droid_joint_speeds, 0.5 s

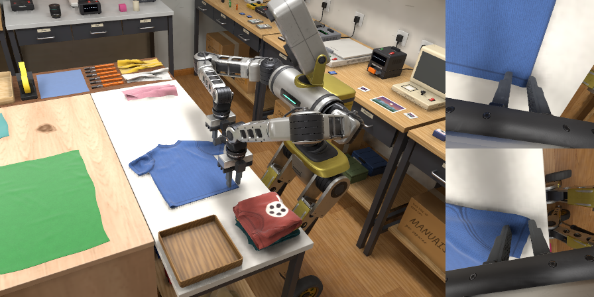R joints 81 53 -88 136 -98 90 -8, 298 -166 883, 0 0 -100, -100 -3 0, 29. L joints 117 22 -126 115 -75 58 -8, 364 79 882, 0 0 -100, -100 -2 0, 26. Torso joints 369. Base. Camera 905 961 1767, -39 -71 -58, -89 45 5

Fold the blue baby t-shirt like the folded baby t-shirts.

[-0.02, 0.00, -0.02, 0.00, -0.03, -0.01, 0.00, 0.73, -0.02, 0.00, -0.01, 0.00, -0.02, -0.02, 0.01, 0.77, 0.000, 0.000, 0.000, 0.000]
